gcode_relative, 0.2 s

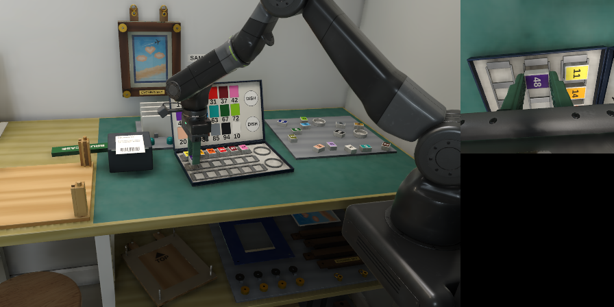R 530 409 839, 0 0 -100, 99 11 0, 33. Base. Camera -512 598 1382, 86 -25 -45, -25 -97 5

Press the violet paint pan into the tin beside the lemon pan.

G91 G1 X0.3 Y-0.1 Z-7.2 A0.0 B0.0 C0.0 S0.2
